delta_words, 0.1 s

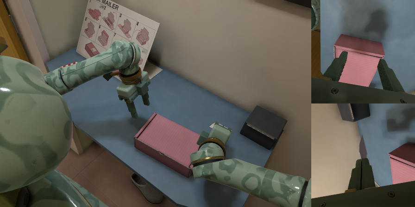R 216 611 440, 37 49 79, -30 87 -41, 0. L -31 629 547, 21 97 -14, 54 0 84, 60. Base. Camera 761, 2 74 67, 100 -3 0

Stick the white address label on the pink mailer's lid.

R left 51 down 2 near 3 ccw 1 close 1 L right 0 B500500500
